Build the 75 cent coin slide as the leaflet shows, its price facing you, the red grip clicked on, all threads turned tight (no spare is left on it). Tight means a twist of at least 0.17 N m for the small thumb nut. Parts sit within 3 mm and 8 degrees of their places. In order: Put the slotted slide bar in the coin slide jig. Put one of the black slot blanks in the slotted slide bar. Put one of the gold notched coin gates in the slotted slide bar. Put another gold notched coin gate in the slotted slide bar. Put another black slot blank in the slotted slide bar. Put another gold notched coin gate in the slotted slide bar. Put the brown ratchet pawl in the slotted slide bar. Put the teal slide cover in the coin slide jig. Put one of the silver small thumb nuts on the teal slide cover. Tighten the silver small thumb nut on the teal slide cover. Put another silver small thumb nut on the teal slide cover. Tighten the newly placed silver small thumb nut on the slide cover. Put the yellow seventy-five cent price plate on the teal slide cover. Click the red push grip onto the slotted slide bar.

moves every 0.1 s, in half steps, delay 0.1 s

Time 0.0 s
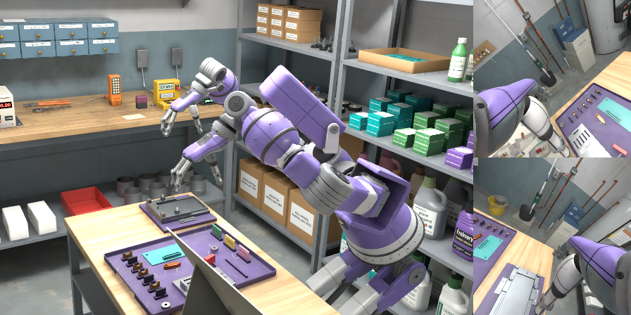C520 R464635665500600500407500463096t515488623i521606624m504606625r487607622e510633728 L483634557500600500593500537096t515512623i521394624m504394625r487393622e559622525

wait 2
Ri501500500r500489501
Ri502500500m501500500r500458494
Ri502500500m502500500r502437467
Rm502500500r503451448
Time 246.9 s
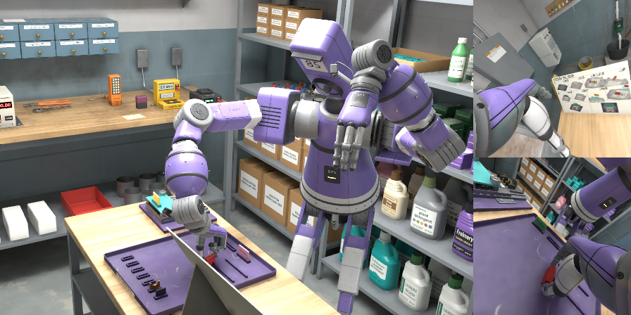C520 R491703582500600500563500577022t515521625i515572625m506543574r490540566e475610617 L564597515500600500539500592096t515512623i521394624m504394625r487393622e627601547

Rt500505500i500495500
Rt500511498i501490498m500500499r500500499
Rt502522494i503479494m500500497r500500497
Rt503531489i505470488m500500497
Rm500500497r500500497
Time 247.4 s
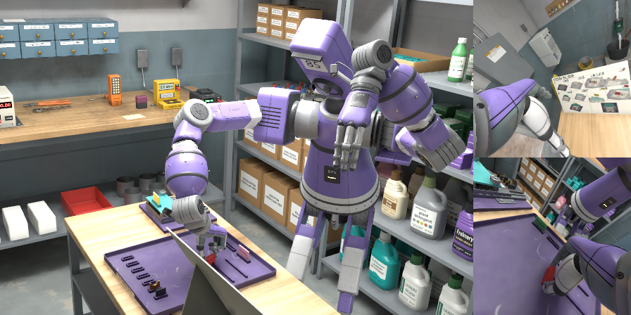C520 R491703582500600500563500577018t515524624i516570626m506543572r490540564e475610617 L564597515500600500539500592096t515512623i521394624m504394625r487393622e627601547

Rt503531489i503468487m500500497r500500497
Rm500500497
Rt506531490i500469488m500500497r500500497
hold
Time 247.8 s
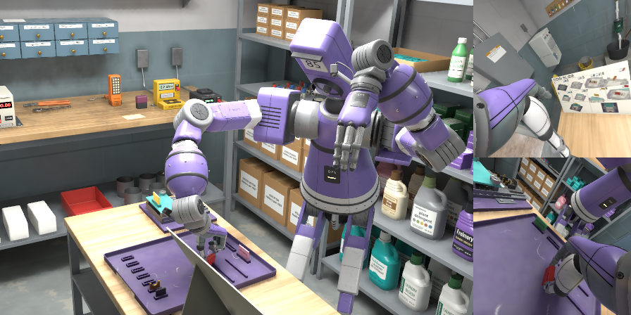C520 R491703582500600500563500577018t513524624i517569625m506543568r490540560e475610617 L564597515500600500539500592096t515512623i521394624m504394625r487393622e627601547

R500498500t507532489m500500497r500501497
R500484500
R499466503500504500500
R496442525498516501500m500501498r500501499
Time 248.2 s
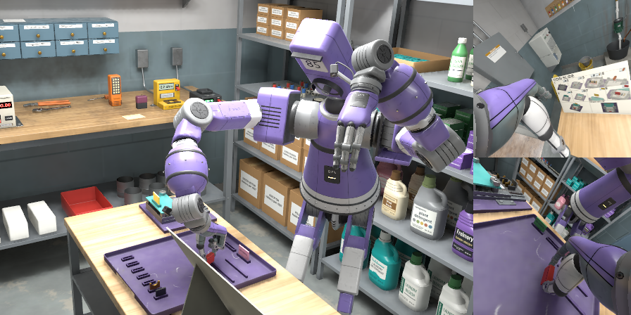C520 R491701582500600500563500577018t515523624i519569626m506544565r490541557e475610617 L564597515500600500539500592096t515512623i521394624m504394625r487393622e627601547

R491430553497532504500
R483438589497554504500
R481460609497568504500t506532489m500501499r500502499e448480671
R482474615497572504500
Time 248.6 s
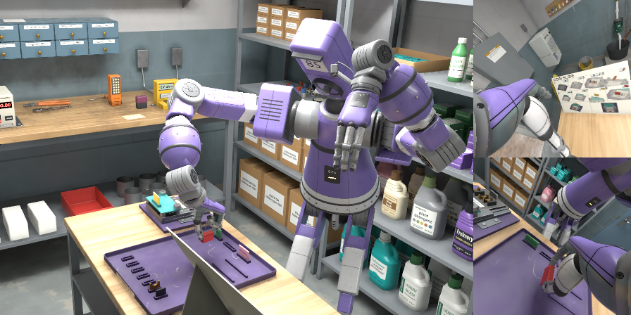C520 R488689596497600498583503556018t516523624i519569626m506545563r490542556e468600634 L565597515500600500539500592096t515512623i521394624m504394625r487393622e627601547

R483480610498568505500
R489486595500558504500
R493490570501544502500
R494492558501538502500e536664626
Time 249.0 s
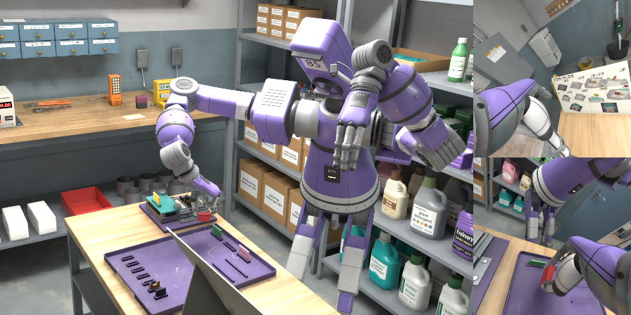C520 R485684618493600498599507511019t518523625i519569625m506545562r490544555e464614682 L565597516500600500539500592096t515512623i521394624m504394625r487393622e627601547

R490494556502536503500e553656599
R483492573503544505500e575632593
R481486598503560505500e599608600
R479484619506574506500e614566615
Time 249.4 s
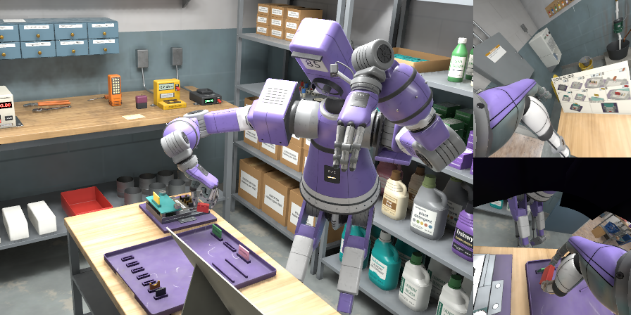C520 R483683629491600499598508484019t518523625i519569625m506545562r490544555e474638698 L564597515500600500539500592096t515512623i521394624m504394625r487393622e627601547

R477482627508576507500e614514615
R474482626508576507500e615480608
R476488621508574507500t505533488e616484585
R478502608507566505500
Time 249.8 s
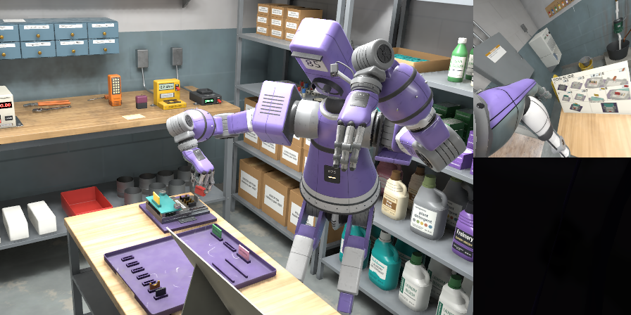C520 R478679658490599509571514431019t518523625i519569625m506545562r490544555e504646725 L564597515500600500539500592096t515512623i521394624m504394625r487393622e627601547

R485522584506552503500
R490534551505530502500
R495538524504514503500
R498530505
